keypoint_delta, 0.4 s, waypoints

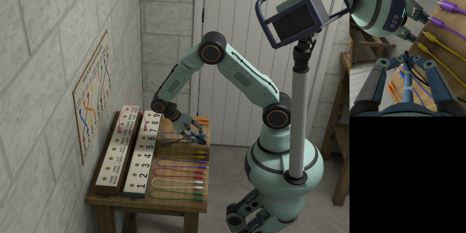R 129 1177 1511, 70 71 -7, -71 70 7, 2, tips 0 -10 147, 4 6 147, -8 6 148. Base. Camera 1239, 1 57 82, 100 -2 0

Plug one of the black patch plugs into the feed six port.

R500500500497503500503497500t500508496i498496498m504494497
